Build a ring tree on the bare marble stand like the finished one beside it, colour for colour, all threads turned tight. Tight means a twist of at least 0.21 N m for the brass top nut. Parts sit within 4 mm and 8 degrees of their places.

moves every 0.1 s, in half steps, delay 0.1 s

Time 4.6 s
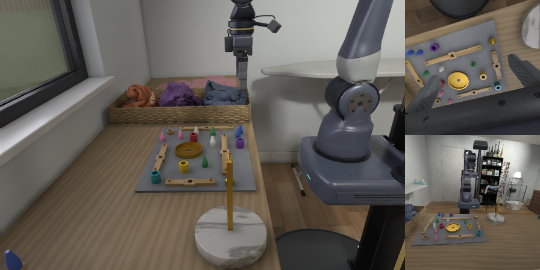C526 R525552442500600500494500400110e607475439

hold
R496502505500504497500
R490508513499508494500
R483514522499514492500
R475518529499520489500
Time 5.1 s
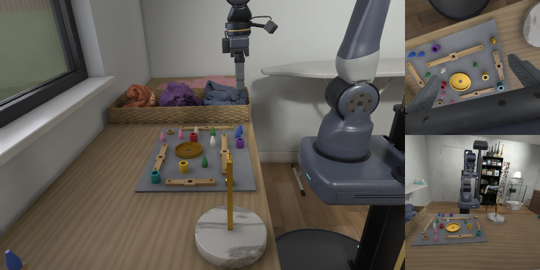C526 R522554446505600499486500401110e602475439

R471518533498524486500
R471520533497526485500
R471522533497526485500
R468522534494526485500
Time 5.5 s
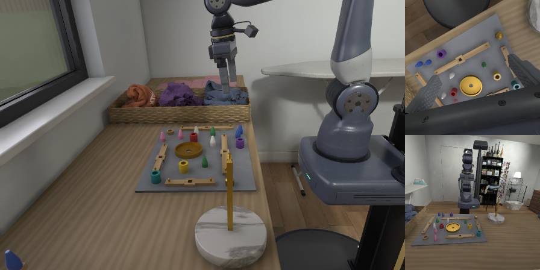C526 R516559453516599495467500406110e587476442

R467522535494528485500
R466524537494530485500
R464524535491530485500
R463524537491530485500
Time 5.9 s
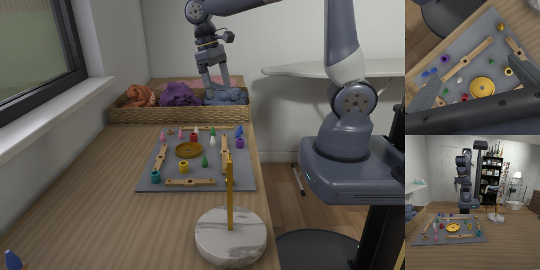C526 R509563459524596485449500414110e572480447

R463524537491530485500
R461524536488530486500
R460524537487530484500
R460524537487532487500
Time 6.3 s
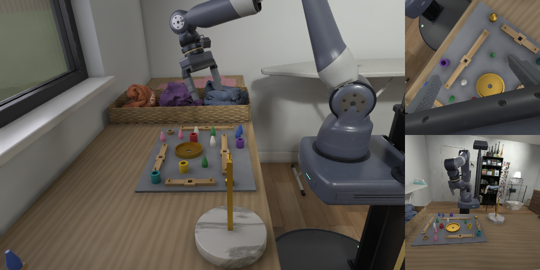C526 R500569468530591471430500428110e557489456

R460524537486532489500
R457524538484532488500
R457526538483532489500
R457524538485534490500
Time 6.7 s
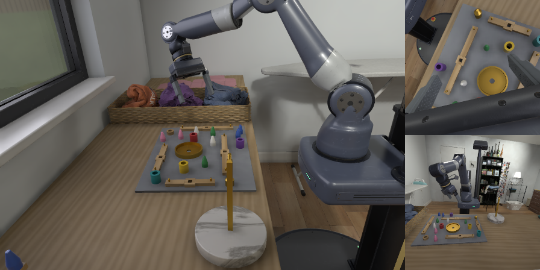C526 R490574476529584453415500447110e545500467

R457522535483532492500
R454524535482532494500
R458526533484530495500
R465528528485526496500
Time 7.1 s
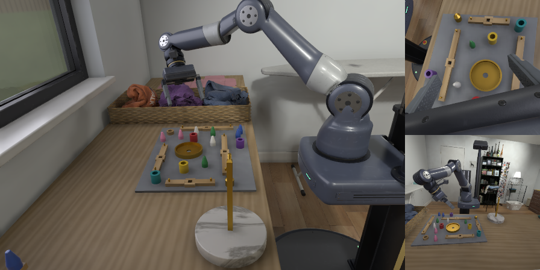C526 R480580484521575437405500469110e538514478

R475532516490520497500
R485536506493514499500
R493528499496508499500
hold
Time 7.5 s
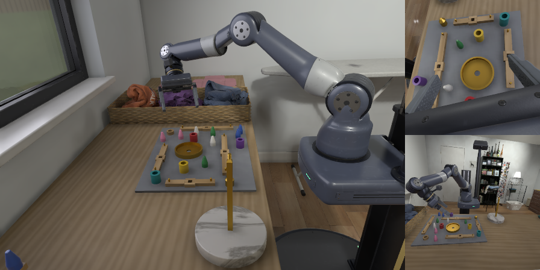C526 R476587486515570431402501480110e535522482

hold
R503498500
hold
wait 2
R504496498
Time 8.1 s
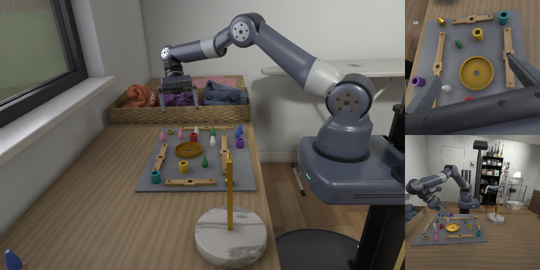C526 R476587486515571431402500480110e535522483

hold
hold
R503500500
R505510497500504500500
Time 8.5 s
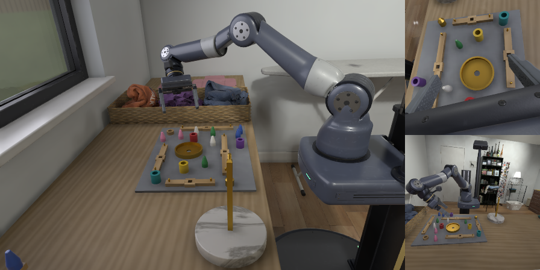C526 R476587486514571431402500480110e535521482

R508520493500510500500
R509532489500518500500
R510542487502524501500
R511550486502528501500
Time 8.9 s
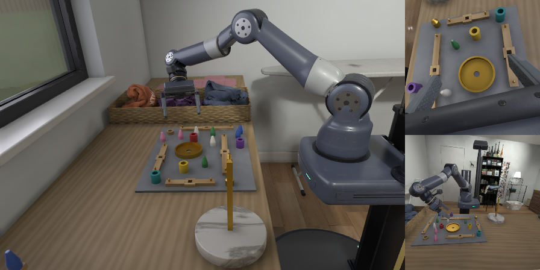C526 R478595484504571430400500495110e538518482

R512556484500530500500
R512560484500530500500
R512560484502532501500
R511554486502530501500
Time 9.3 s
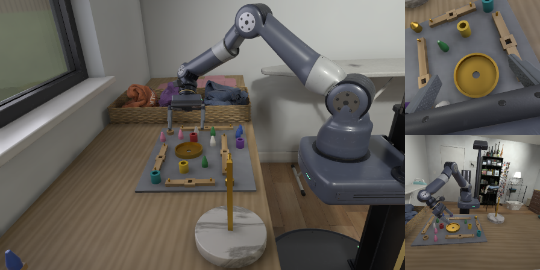C526 R480607481489571430401500515110e541515483

R511550489500526500500
R507542491500518500500
R505534491502512501500
R502518494502506501500
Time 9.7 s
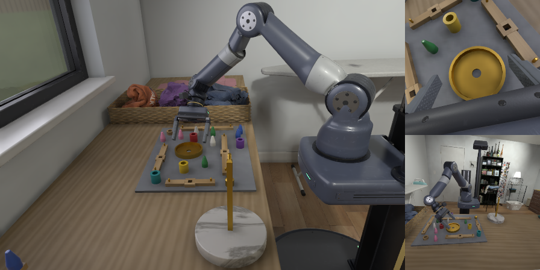C526 R481617479479571432405500530110e541515483

hold
hold
hold
R498512496
R498524493
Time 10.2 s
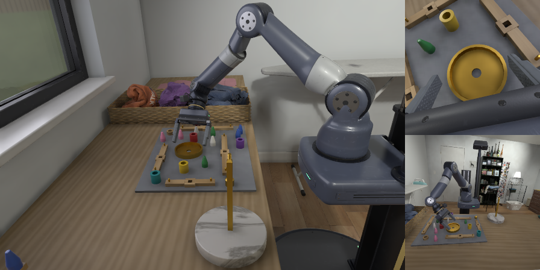C526 R481619478478571433405499531110e540516484

R497528490498500499500
R498524493
R500514497
hold
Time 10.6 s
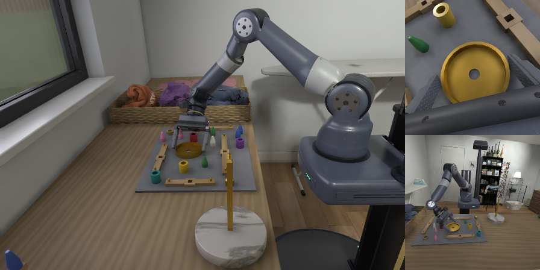C526 R480624477479570432405500531110e538519484

R503498500
R503498500500500500484
hold
hold
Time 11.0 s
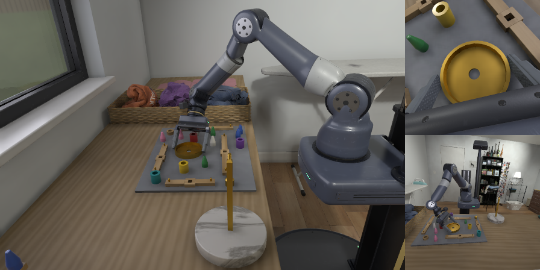C526 R480624477479570432405500531105e538519484

hold
hold
hold
hold
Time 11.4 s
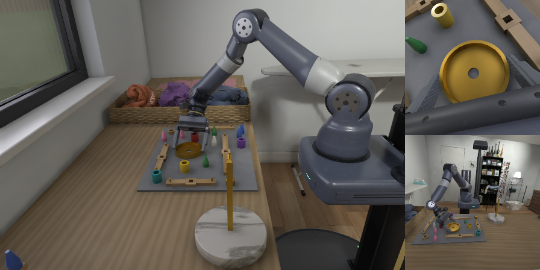C526 R480624477479570432405500530104e538519484

R501480498
R502458497
R509438482
R519430464
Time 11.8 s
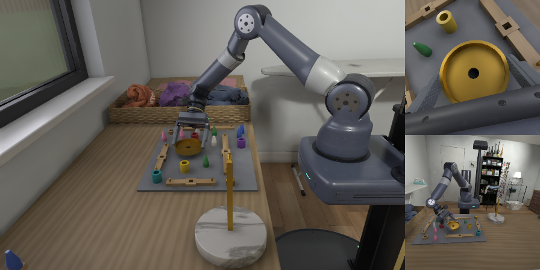C526 R481616475479571432405500531104e541514482

R528424445
R533426432
R537426425500500500500
R534428425
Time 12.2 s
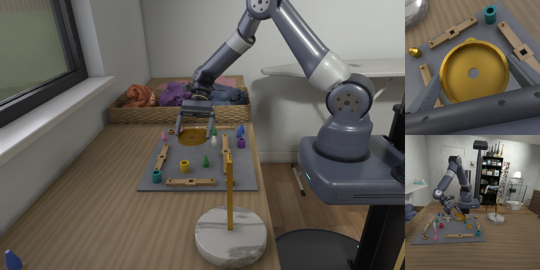C526 R487600462478571433405500531104e550498471

R526426426
R514426424
R499424420
R488426422
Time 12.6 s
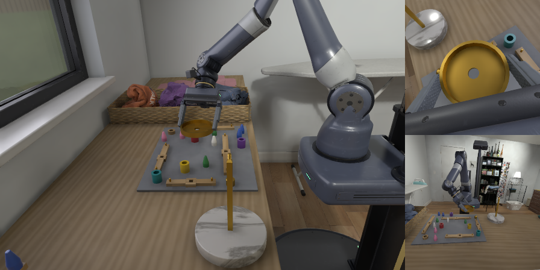C526 R490585445478571433405500531104e560487458

R484428421
R482430422
R486432420
R494434421
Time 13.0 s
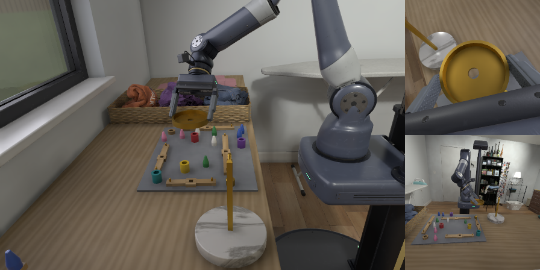C526 R487568425479571433405500531104e568482448

R515440430
R538444439
R567450454
R584458467
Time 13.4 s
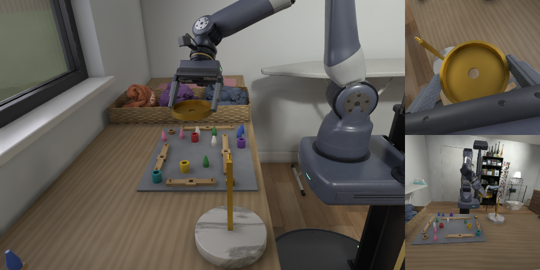C526 R494558413478571433405500531104e581477442

R588466475
R580476482500500500500
R560492489
R538502494
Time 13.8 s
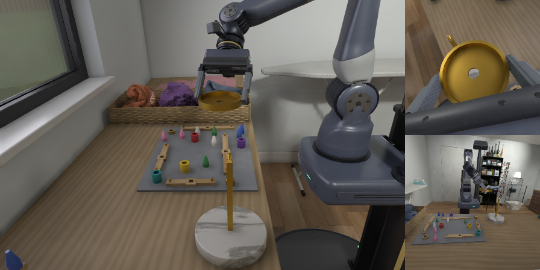C526 R511553409478571433405500531104e599475439

R517504498
hold
hold
hold
hold
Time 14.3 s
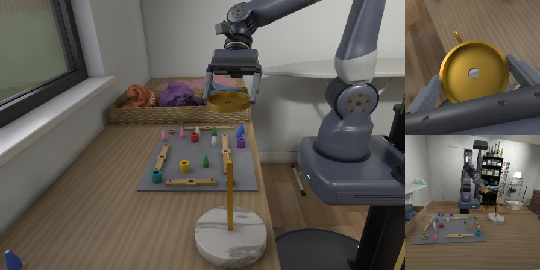C526 R513553408478571433405500531104e601475439

R499500502
hold
R499500502
hold
hold
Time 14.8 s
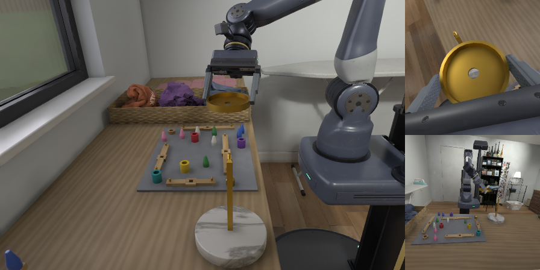C526 R513554409478571433405500531104e601475439

hold
R507500495500494500500
R512504484500488500500
R520508472500480500500
R526510467500474500500
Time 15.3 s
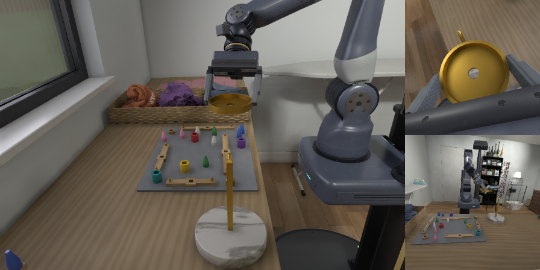C526 R515555405484571431403500523104e599475439

R530512462500470500500
R532514456498468499500
R533514455498468499500
R533514458499468502500
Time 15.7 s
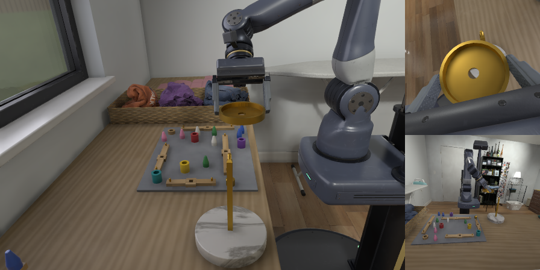C526 R522558396501571429400500499104e595475439

R530512462499470502500
R525512469500476500500
R516518480498484499500
R510522490498490499500
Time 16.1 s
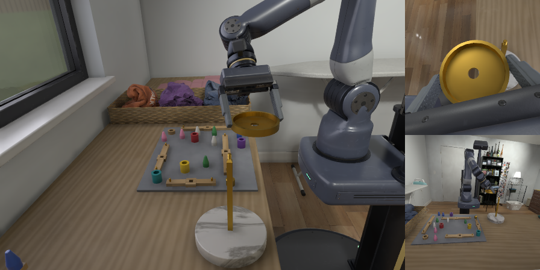C526 R527562388514570430402500480104e590475438

R505516497
hold
hold
hold
R486498489
